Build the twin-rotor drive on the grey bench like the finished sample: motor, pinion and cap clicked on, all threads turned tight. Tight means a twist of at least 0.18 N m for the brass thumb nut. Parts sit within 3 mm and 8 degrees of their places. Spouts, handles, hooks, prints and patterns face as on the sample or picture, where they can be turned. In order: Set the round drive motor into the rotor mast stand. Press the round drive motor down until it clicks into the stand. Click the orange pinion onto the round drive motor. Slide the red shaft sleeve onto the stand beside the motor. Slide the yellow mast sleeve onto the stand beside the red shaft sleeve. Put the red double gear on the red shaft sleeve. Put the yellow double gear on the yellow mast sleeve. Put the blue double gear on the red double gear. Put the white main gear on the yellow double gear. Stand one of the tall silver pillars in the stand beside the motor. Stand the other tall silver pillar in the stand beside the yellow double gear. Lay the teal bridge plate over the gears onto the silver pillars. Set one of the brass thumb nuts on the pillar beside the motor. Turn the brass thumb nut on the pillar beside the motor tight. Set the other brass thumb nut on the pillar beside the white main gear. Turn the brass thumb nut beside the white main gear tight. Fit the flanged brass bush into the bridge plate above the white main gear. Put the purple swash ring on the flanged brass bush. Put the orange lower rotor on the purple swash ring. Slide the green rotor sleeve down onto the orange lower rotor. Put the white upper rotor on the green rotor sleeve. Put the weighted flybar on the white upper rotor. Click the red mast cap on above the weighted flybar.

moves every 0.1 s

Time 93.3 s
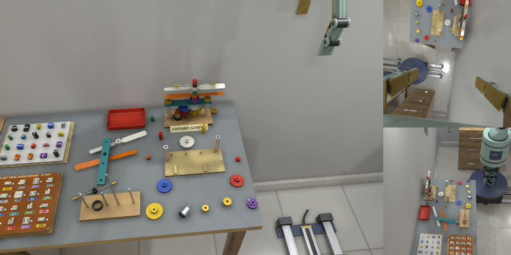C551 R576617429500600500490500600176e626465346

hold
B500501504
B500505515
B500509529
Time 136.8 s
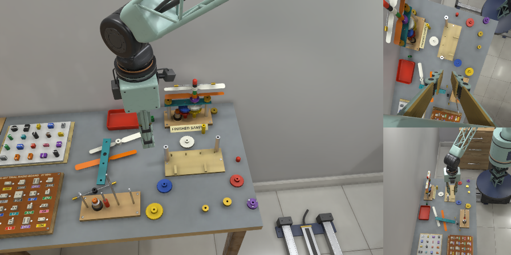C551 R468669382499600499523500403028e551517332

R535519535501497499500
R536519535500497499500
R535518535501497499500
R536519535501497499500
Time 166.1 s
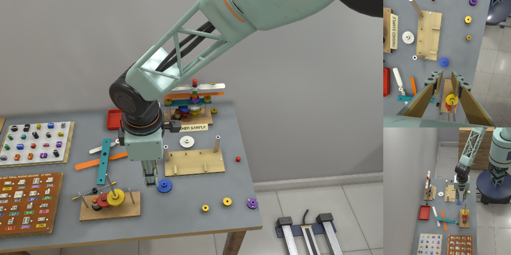C551 R470692362499600500511500401030e543521325

R522527516
R515522510
R508515505
R503509502
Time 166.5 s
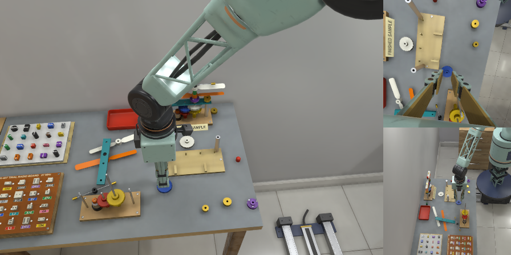C551 R476701366499600499511499401030e543525331

hold
R500500500
hold
hold
R500507500
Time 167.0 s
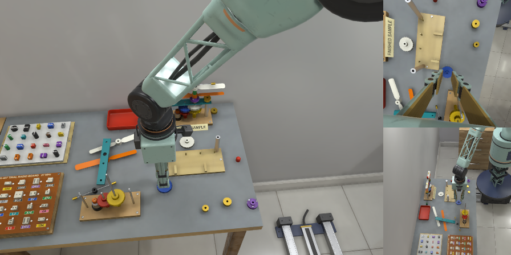C551 R476701366500600500511500401030e543526331

R500513500
R500517500
R500515500
R499511500
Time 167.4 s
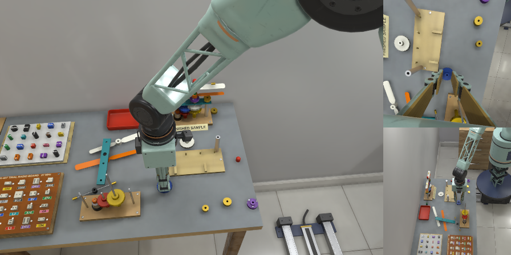C551 R476707366500600500511500401030e540530332

R499506500
hold
hold
R501500500
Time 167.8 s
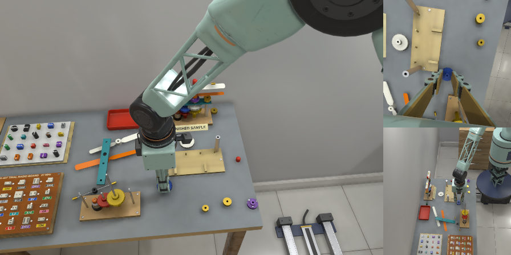C551 R476709366500600500511500401030e540531332

R501500500500500500470
hold
hold
hold
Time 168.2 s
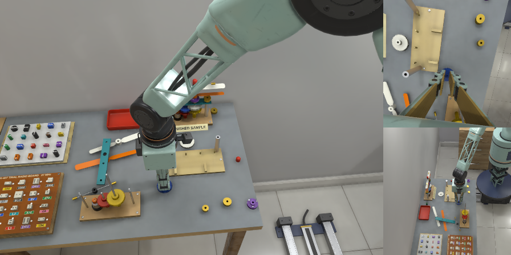C551 R476709366500600500511500401014e540531332

hold
hold
hold
hold
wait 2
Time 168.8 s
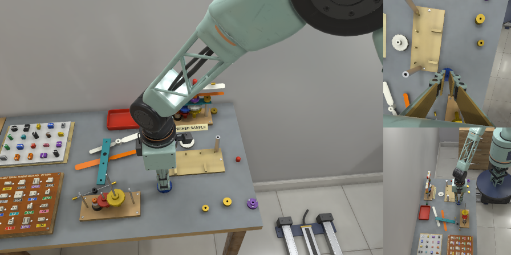C551 R476709366500600500511500401012e540531332

R500494500
R499485500
R499471499
R497461499
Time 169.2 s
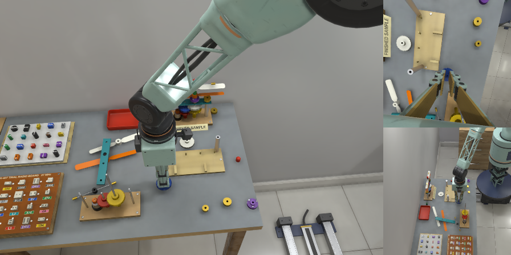C551 R476702366499600500511500401012e542526331

R493453497
R486450494
R479451491
R473455489
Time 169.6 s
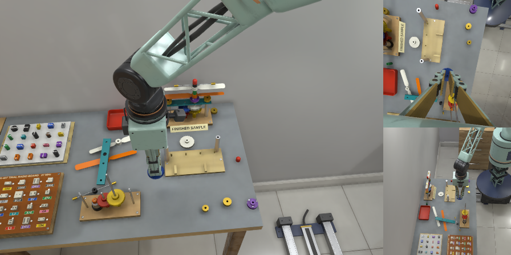C551 R470681364499600500511500401012e548516324

R468460487
R464462485
R462464485
R462465484
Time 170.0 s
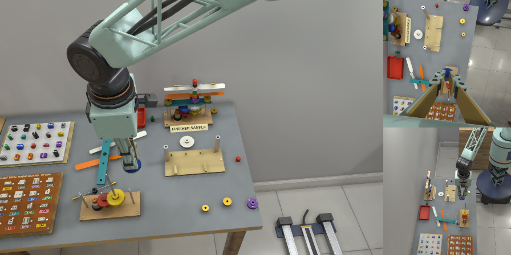C551 R456664357501600500511500401012e546514317

R462470485
R462476485
R467489487
R474503489
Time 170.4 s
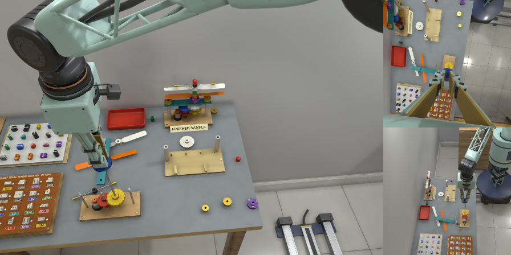C551 R440653351501600500510500401012e540519313

R481519493
R488533496
R494545498
R499550499
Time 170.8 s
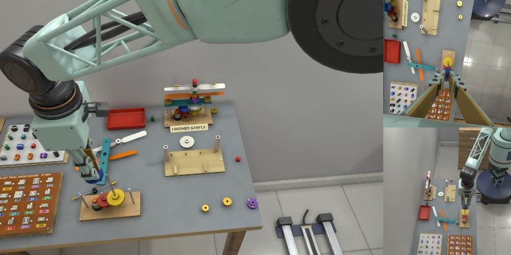C551 R435665348501600500511500401012e533528313

R500548500
R500541500
R500530500
R500520500
